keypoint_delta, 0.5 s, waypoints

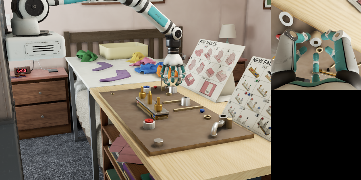R 188 382 1579, 0 100 0, -12 0 -99, 56, tips 0 -36 146, 34 -11 147, 21 29 147, -21 29 147, -34 -11 147. Base. Camera 457, -1 26 97, 100 2 0

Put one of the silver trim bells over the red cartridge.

R500530500502500506501501497t500500500i500500500m501499500r500500500l500500500 B500500500
